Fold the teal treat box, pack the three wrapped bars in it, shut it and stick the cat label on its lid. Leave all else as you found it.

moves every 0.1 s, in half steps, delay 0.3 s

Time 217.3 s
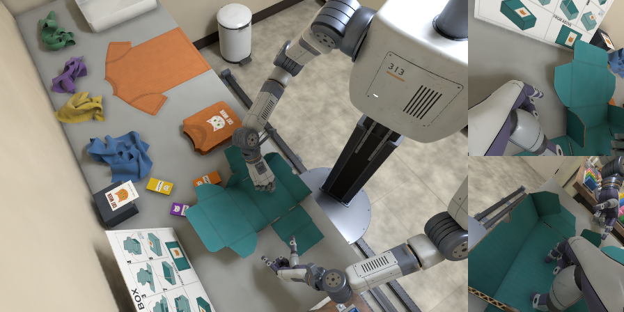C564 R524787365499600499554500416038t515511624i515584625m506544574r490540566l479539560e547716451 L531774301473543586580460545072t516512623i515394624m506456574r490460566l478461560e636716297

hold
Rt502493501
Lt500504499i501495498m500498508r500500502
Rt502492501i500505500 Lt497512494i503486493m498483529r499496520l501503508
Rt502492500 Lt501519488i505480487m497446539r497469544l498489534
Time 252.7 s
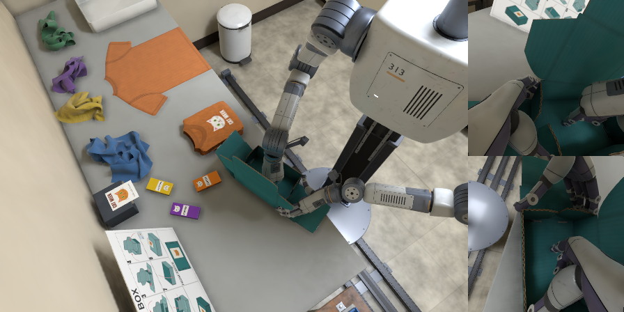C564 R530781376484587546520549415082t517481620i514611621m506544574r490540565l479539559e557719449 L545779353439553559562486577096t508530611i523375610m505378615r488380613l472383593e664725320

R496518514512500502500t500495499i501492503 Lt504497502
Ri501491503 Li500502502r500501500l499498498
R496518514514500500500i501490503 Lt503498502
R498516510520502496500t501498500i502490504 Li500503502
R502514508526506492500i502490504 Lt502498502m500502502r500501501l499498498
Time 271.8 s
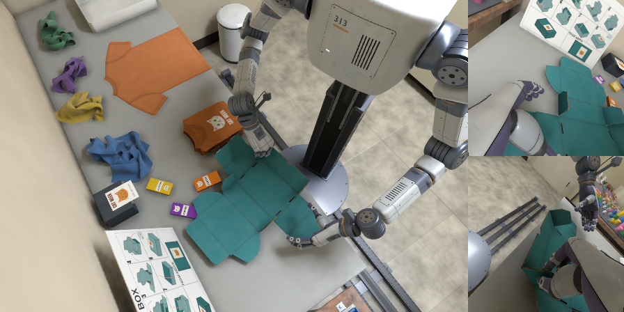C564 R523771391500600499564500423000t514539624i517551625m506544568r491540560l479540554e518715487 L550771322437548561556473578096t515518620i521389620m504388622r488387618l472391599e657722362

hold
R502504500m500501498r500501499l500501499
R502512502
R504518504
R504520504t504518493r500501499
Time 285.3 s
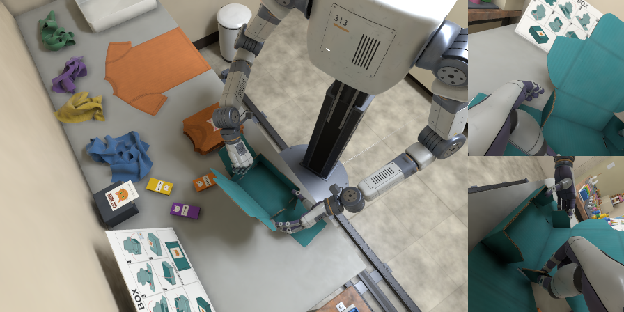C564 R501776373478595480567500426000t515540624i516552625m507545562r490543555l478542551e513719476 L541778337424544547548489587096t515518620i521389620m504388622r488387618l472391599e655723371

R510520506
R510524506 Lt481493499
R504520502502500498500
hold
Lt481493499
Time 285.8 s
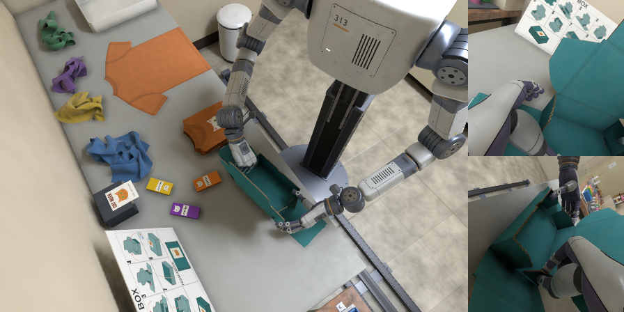C564 R504779375479596480567500426000t515540624i516552625m507545562r490543555l478542551e515719478 L541778337424544547548489587096t515519620i521389620m504388622r488387618l472391599e655723371

hold
L500510504494504502500
L496510506494514502500t481494499
L490510510496524504500
L490510510496524504500
L492510510494520504500
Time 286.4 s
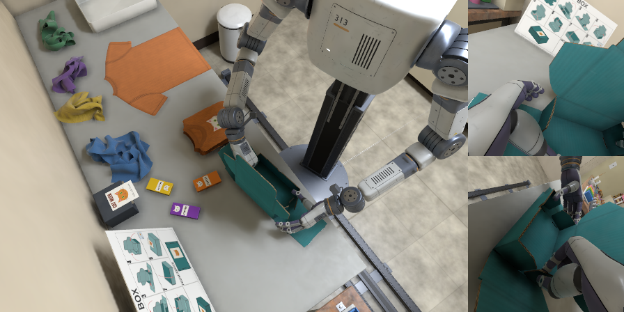C564 R505780376479596480567499426000t516540624i516552625m507545562r490543555l478542551e515719478 L541778337425545548549489586096t515517620i521389620m504388622r488387618l472391599e655723370

R496506498502500500500 L494510510494520504500t482495498
R496506498 L492504508496518506500t498500499
L492498504498514504500t513505501
L494498504498512502500t515505501
L496500504498512500500t510503500
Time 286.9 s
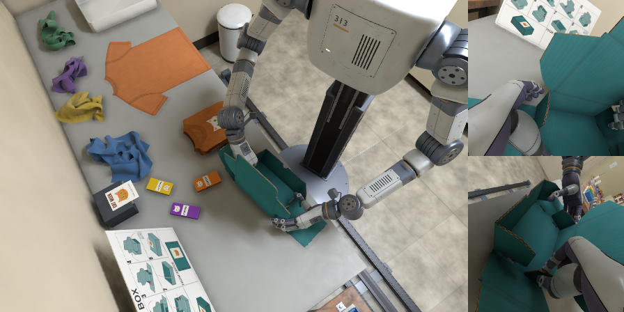C564 R505780375479596481567500426000t516540624i516552625m507545562r490543555l478542551e515719478 L539779340435545561565490576096t498512619i521389620m504388622r488387618l472391599e651724366

L496500502500510500500
Lt502501500
hold
hold
hold
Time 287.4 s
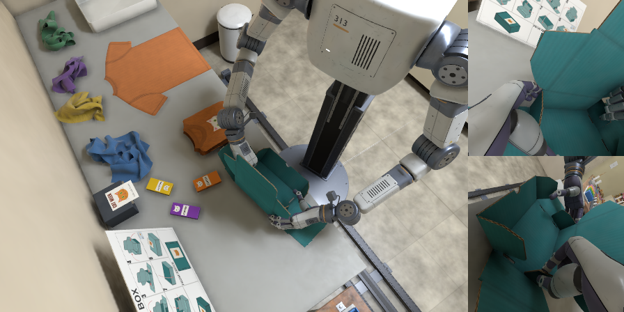C564 R505780375479596481567500426000t516540624i516552625m507545562r490543555l478542551e515719478 L538779341441544567572492569096t514517619i521389620m504388622r488387618l472391599e649724363

L500502500
hold
L498498498504498494500
L494490496512496484500
L494482492516492476500
L496480488516490472500
L502482486512490472500t500507497i500490494m500491494r500492495l499491492
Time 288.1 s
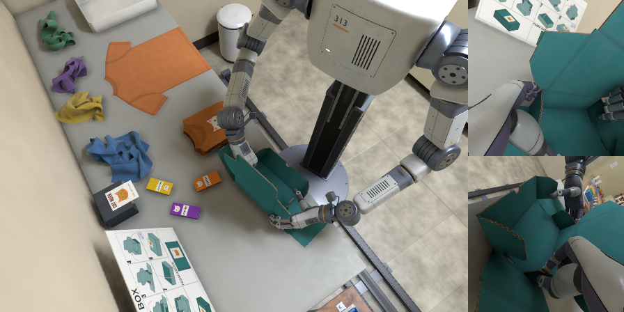C564 R504780375479596481567500426000t516540624i516552625m507545562r490543555l478542551e515719478 L538778341442545568571485569096t515518620i521389620m504388622r488387618l472391599e650723360

L506482484508488472500t501510494
R494500498 L520484484500486474500t503509495m500493495r500492495
R490492496 L540486485488486478500t500504496
R486486492500500500500 L540490489484490486500e536490517
R484484490 L520494494e520494506
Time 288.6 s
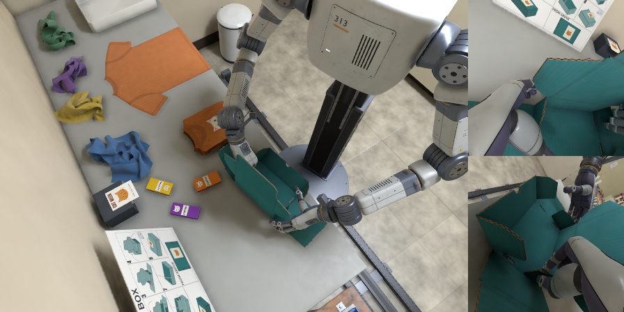C564 R504780375479596481567500426000t516540624i516552625m507545562r490543555l478542551e514719478 L540773337447553567556463574096t516527615i521379615m504379616r488379613l472384593e654720353

R482486490498500502500 L504500498498498498500t499500500l500498498e504498500
R480490488
R480492488498500502500
R480492488498500504500
R480494486504500498500
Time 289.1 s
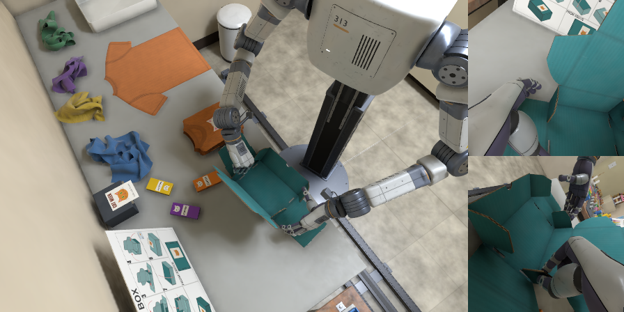C564 R500776373479596480567500426000t515540624i517552625m507545562r490543555l478542551e512718476 L545772336448561560550465579096t515528614i521379614m504378615r488378612l472383593e659719356

R478496484514500484500
R480496484518500478500
R482498486518500480500
R488498490514500484500t501509497i502490496
R494498496t501500500i500499500
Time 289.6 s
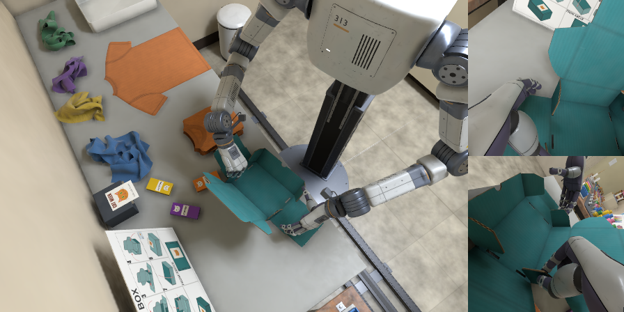C564 R495774369487598487568500426000t515540624i517552625m507545562r490543555l478542551e505718468 L545772336448561560550465579096t515528614i521379614m504378615r488378612l472383592e659719356

Rt500498500i500502500
Rt500497500i499504500
Rt500490500i499512500m500500502r500499502l500499501
Rt500488500i499513500m500497504r500498506l501497503
Rt500493500i499509500m500498508r500499505l501498506
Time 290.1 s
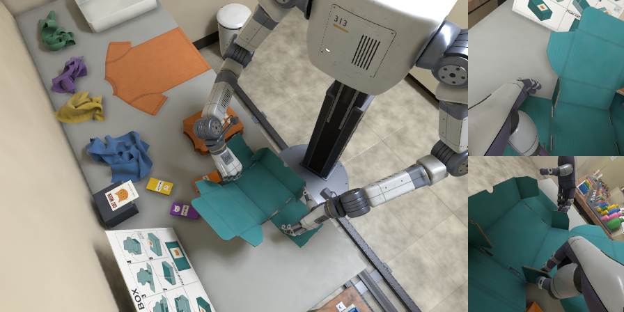C564 R494774368494600494568500426000t515537624i516554625m507545562r490543555l478542551e503718463 L545772336448561560550465579096t515528614i521379614m504378615r488378612l472383592e659719356

Rm500499504l501499504
Rm500500503r500499505
Rm500500502r500499505l500500502
Rr500499503
Rm499500502r500500502l500500502
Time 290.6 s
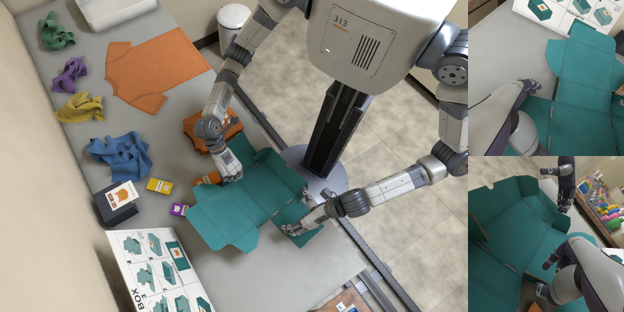C564 R494774368493600494568500426013t515527624i515567626m507543569r490541562l478540556e503718463 L545772336448561560550465579096t515528614i521379614m504378615r488378612l472383592e659719356

R500498500m499500502
Rm500500502l501500501
R500488500t500497500i500502500m500500502
R500470500m500501502l500500501e498500502
R500454500i500502500l500499501e496498502
R500452500
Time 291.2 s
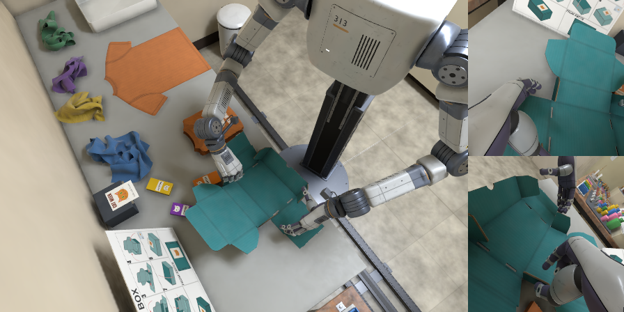C564 R494774368493600494567500426013t515527624i515567626m506543572r490540566l479540558e502718464 L545772336448561560550465579096t515528614i521379614m504378615r488378612l472383592e659719356

R518462514502500498500t500499500i500501500
R551482543504500496500 L500500500
R575496565506500494500t500499500
R583500571506500494500
R583500571504500494500e541490569
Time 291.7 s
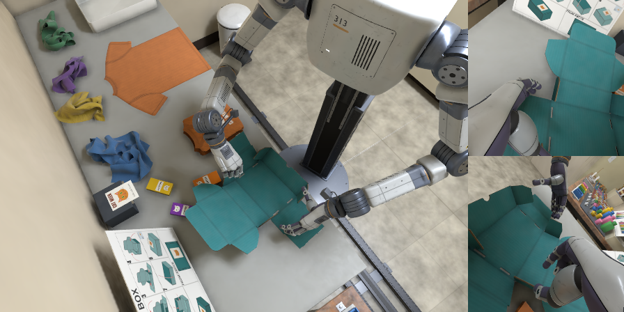C564 R496763370494600494567500426017t515524624i515570626m506544574r490540566l478539559e503717469 L545772336448561560550465579096t515528614i521379614m504378615r488378612l472383592e659719356

R583502571506500494500e545488569
R563500553504500494500
R530500524
hold
hold
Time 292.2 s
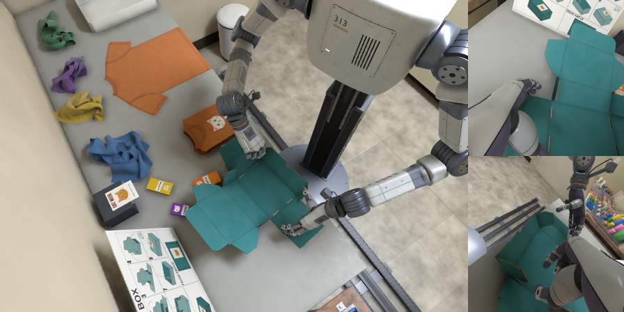C564 R518763389499600499567500426018t515524624i515570626m506544574r490540566l478539559e512714486 L545772336448561560550465579096t515528614i521379614m504378615r488378612l472383592e659719356

hold
hold
R504520504502506500500t500501500i500499500
R506538508502510500500t500505500i500494500
R506538506500508500500
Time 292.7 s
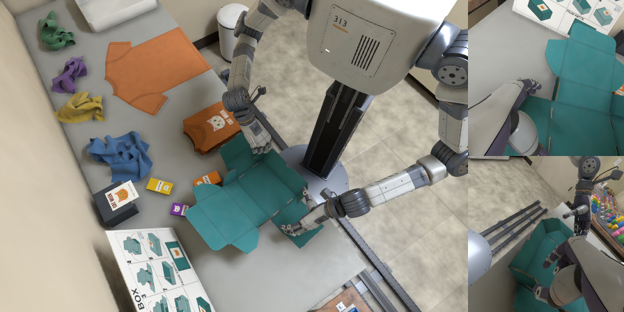C564 R520763391500600500567499426018t515524624i515570626m506544574r490540566l478539559e513714487 L545772336448561560550465579096t515528614i521379614m504378615r488378612l472383592e659719356

R502528500t500504500i500495500
R500526500t500501500i500497499
R500524500t501508498i501491497m500500499r500501498l500500499
R500516500t500502499i500496499m499500500r500500499l501500500
Rt500507498i501492498m500500498r500500498l501501499
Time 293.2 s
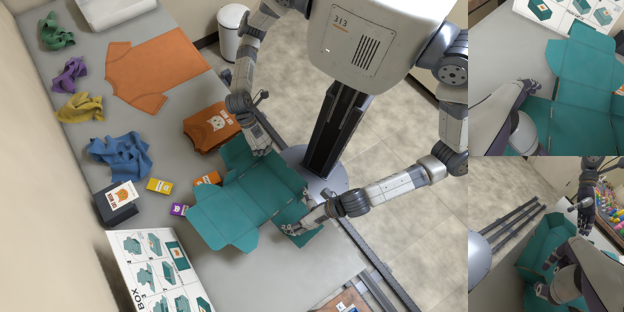C564 R521771392500600500564500423010t515529624i515564626m506544574r490540566l478539559e516714488 L545772336448561560550465579096t515528614i521379614m504378615r488378612l472383592e659719356

Rt501511497i502489497m500500497r500500497l501500497
Rt500500502i500501502m500500501r500500501l500500501
Rt499493503i499506503
Rt500499500i500501500m500500501r500500501l500500501
Rt501514495i502487495m500500497r500500497l500500498
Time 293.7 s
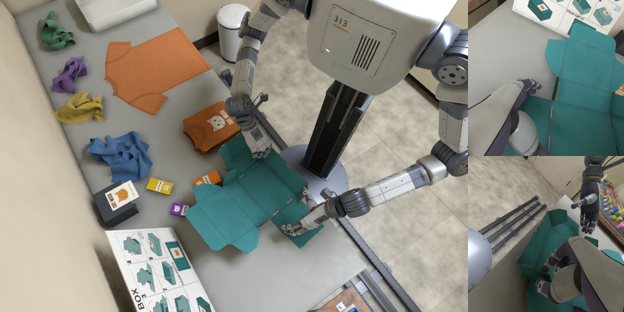C564 R521774392500600500564500423000t516538622i517553623m506544572r490540563l479539557e517715488 L545772336448561560550465579096t515528614i521379614m504378615r488378612l472383592e659719356

Rt500505500i500497500m500500501r500500501l500500501
Rt499496502i499505502m500500502l500500501
Rt500502499i500498499m500500501r500500501
Rt501514495i502487495m500500497r500500497l501500497
Rt502519493i503482493
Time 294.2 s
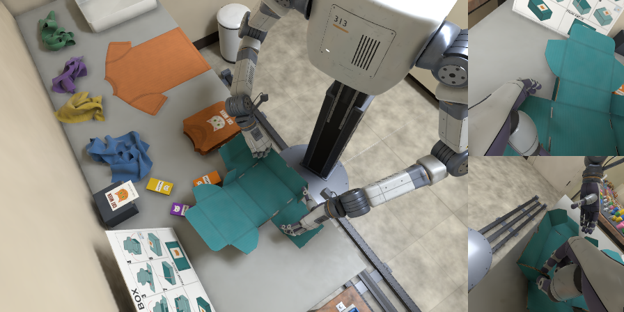C564 R521774392500600500564500423000t516538624i517554625m506543573r490540565l478539559e516715488 L545772336448561560550465579096t515528614i521379614m504378615r488378612l472383592e659719356

Ri503485494m500500497r500500497
Rm500500497r500500497l501501497
Ri502485493m500500497
Ri500484492m500500497r500500497l500500498
Rm500500497r500501497l500500498
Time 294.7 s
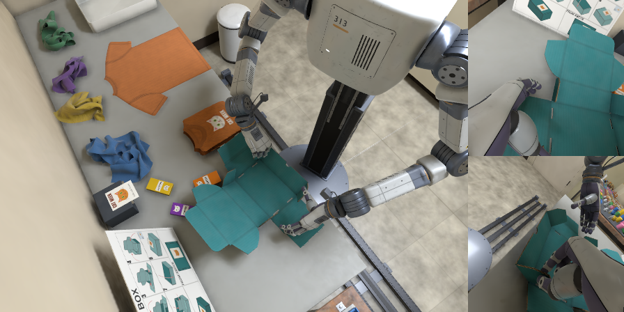C564 R521774392500600500564500423000t516540623i519552624m506544570r490540562l479539556e516715488 L545772336448561560550465579096t515528614i521379614m504378615r488378612l472383592e659719356

hold
Rt503515494i502484493m500500497r500501498l500501498
hold
hold
Rm500501498r499501499l500501499
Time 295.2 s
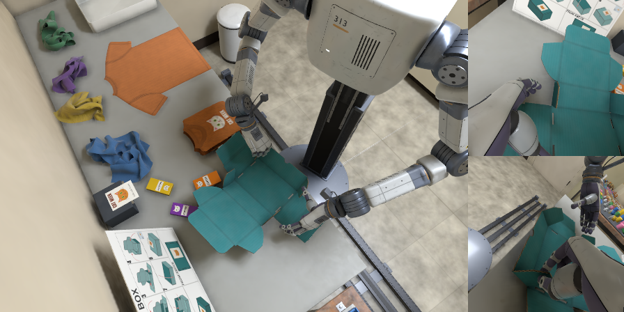C564 R521774392500600500564500423000t515540623i517552624m506544566r490541558l479540553e517715488 L545772336448561560550465579096t515528614i521379614m504378615r488378612l472383592e659719356

R500502500
R498506498
Rt504515494r500501499
hold
hold
R494506498506490492500
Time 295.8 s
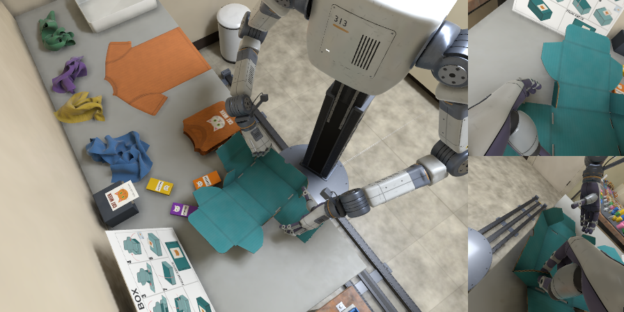C564 R521774392500600500564500423000t515540623i517552624m506545563r490542557l478541551e516715487 L545772336448561560550465579096t515528614i521379614m504378615r488378612l472383592e659719356

R488508494514482486500
R482510490520486480500
R480510488522496478500
R480512488522500476500
R482512490522500478500e485512446
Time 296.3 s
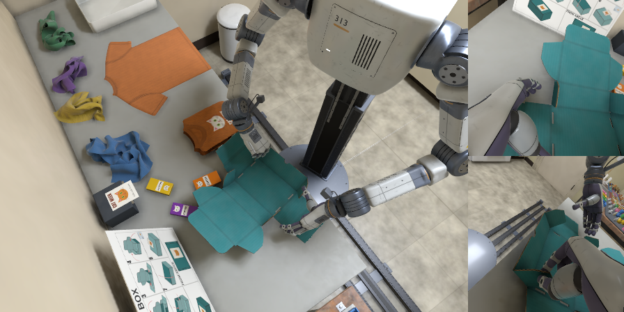C564 R520775391507600506569500428000t515541623i517553624m506545563r490542556l478541551e510716480 L545772336448561560550465579096t515528614i521379614m504378615r488378612l472383592e659719356

R484512494512500488500
R486512496500500502500
R488512498492500510500
R490514500488500514500
R490514500486500516500
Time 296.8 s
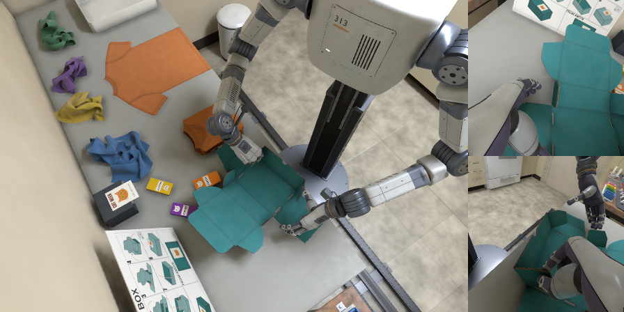C564 R516775388522595521570499428000t515541623i517553624m506545563r490542556l478541551e506718470 L545772336448561560550465579096t515528614i521379614m504378615r488378612l472383592e659719356

R490516500484498518500
R492516500484498518500
R492518500486500516500
R494522500488500514500
R496522500492500510500 L500500502t500502498i500498498m500498498r500498498l499497497
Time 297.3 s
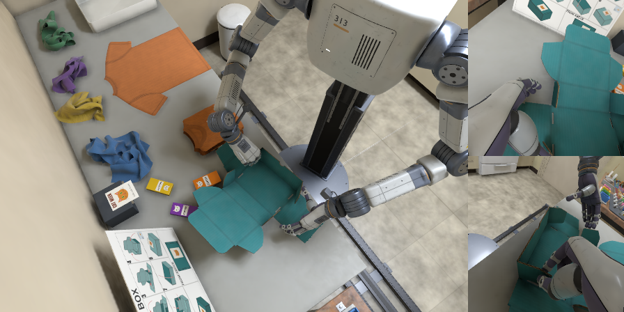C564 R513777386509599508570499429000t516540623i517552624m506545563r490542556l478541551e508717475 L545772336448561560550465579096t515528614i521379614m504378615r488378612l472383592e659719356

R498518502496500506500 L496506516496494506500
L492510532492486512500t500501499m500498499
L491512540490484514500
L491512538492484514500
L494508524496490508500
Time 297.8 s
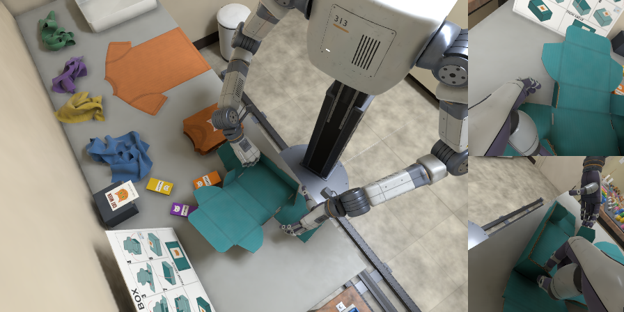C564 R511780385500600500570500428000t516540623i517552624m506545563r490542556l478541551e510717477 L545773338444560557548468581096t515530612i521377613m504377614r488376611l471381591e659720362

L498504508498496502500
hold
hold
hold
L496510502496506506500
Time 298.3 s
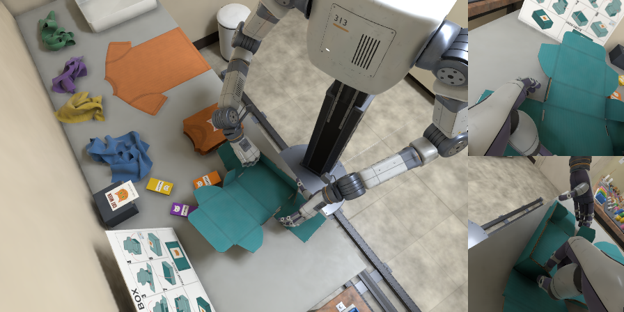C564 R511780385500600500570500428000t516540623i517552624m506545563r490542556l478541551e510717478 L543775344435558548543476587096t515530612i521377613m504376614r487376610l471381590e659722373

L494518502494510510500
L498520500494508508500
L500514498
hold
hold
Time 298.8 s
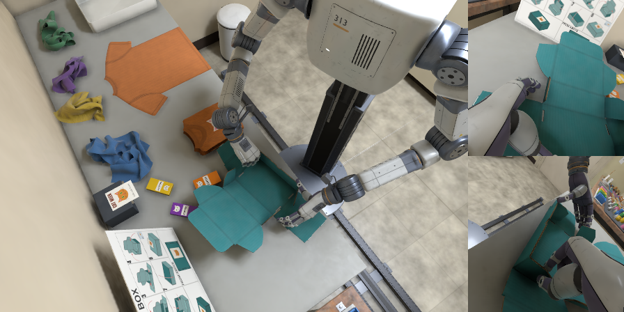C564 R511780385500600500570500428000t516540623i517552624m506545563r490542556l478541551e510717478 L542777344434557550548480586096t515530612i521377613m504376614r488376610l471381590e660721366

Lt496498501
hold
Rt502515495i503483492r500501500
L500504500t495498501
Lt495497501
R500504502 L500506502t494497501
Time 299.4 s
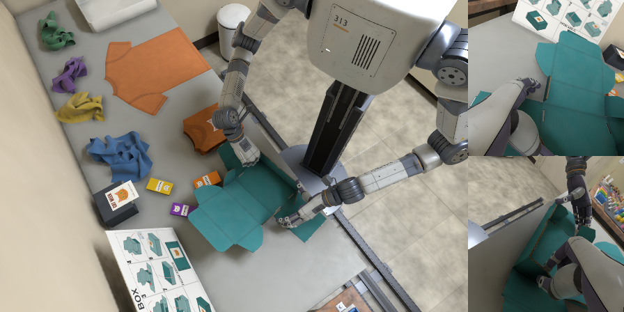C564 R511780385500600500570500428000t516540623i518552624m506545563r490543556l478541551e510717478 L542778344434557550548480585096t517531611i521377613m504376614r488376610l471381590e660721366

hold
Lt493498501
hold
Lt493498501
Lt493497501
Lt492498501
L500506500
Lt492497501
L500506498
L498508498
Lt491497501
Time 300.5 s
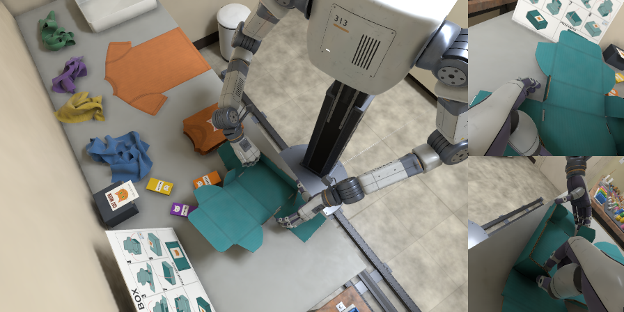C564 R511780385500600500570500428000t516540624i518552624m506545563r490543556l478541551e510717478 L542778344434556550548480585096t516532611i521377613m504376614r488376610l471381590e660721366

Lt491497501
hold
L500510498
Lt490497501
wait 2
R498500498
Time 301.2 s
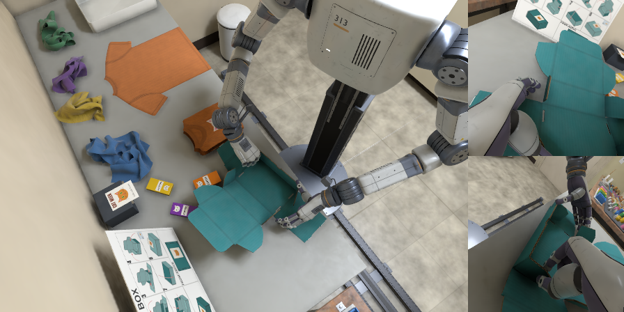C564 R511780385500600500570500428000t516540624i518552624m506545563r490543556l478541551e510717478 L542778343435556551548479585096t516532611i521377613m504376614r488376610l471381590e659721365

Lt489497501
hold
R500502500
Rt501509497i501490496 Lt488496501
R502502500t500502499i500498499 L500512500
R502502502t500498500i500502500
Rt500496500i500504500
R500500500t500492500i499508500m500500502r500499501l500499501 Lt487496501
Rt499492500i498510500r500500503l501498503
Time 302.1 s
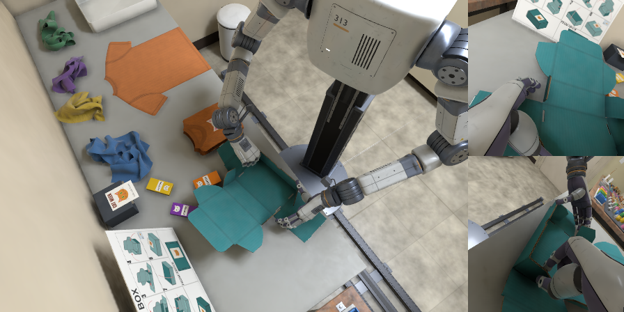C564 R511780386500600500570500428000t516538624i518554625m506545563r490543556l478541551e510717478 L542778343435556551548479585096t516532611i521377613m504376614r488376610l471381590e659721365

R498488498t499491501i498511501m500499507r500499504l501498505
R498460498t499493501i498508501m500499504r500499503
R494440494t500494500i499506500m500498505r500497504 Lt486496501
R480438484502500498500m500499504r500498504l500500502
R460450469506500494500t500498500
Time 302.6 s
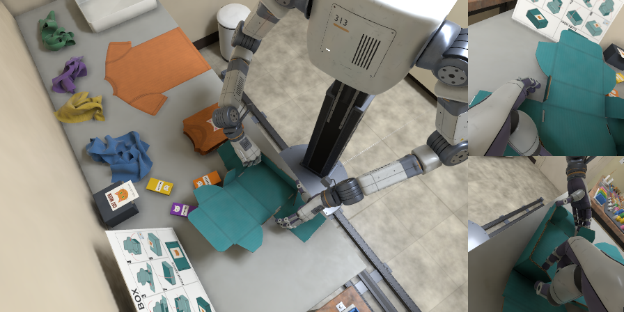C564 R511776386500600500570500428014t515527625i516567625m506544568r490542560l479539555e509716479 L542778343435556551548479585096t516532611i521377613m504376614r488376610l471381590e659721365

R435472449510502488500m500500502r500500502l500500502
R417490435512502486500m500501502r500500502 Lt486495501
R413496429514502486500l500500502e456500393 Lt485495501
R427496441512502488500e465496405
R460498467
